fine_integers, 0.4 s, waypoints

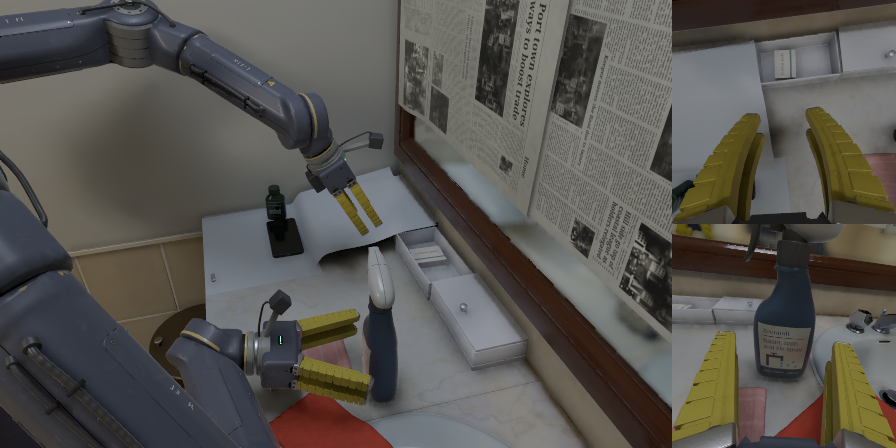R 418 -401 70, 71 -69 -15, -70 -72 0, 107. L 657 -225 133, 37 -28 -88, -60 -80 0, 56. Camera -3 -722 647, 64 55 -54, 64 -77 -4
41819,-40065,7040,19206,-7788,16403,10650,65667,-22519,13339,27573,-9176,6848,5633

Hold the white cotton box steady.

39104,-36208,9787,19197,-7821,16402,10649,65708,-22525,13333,27635,-9056,6913,5571
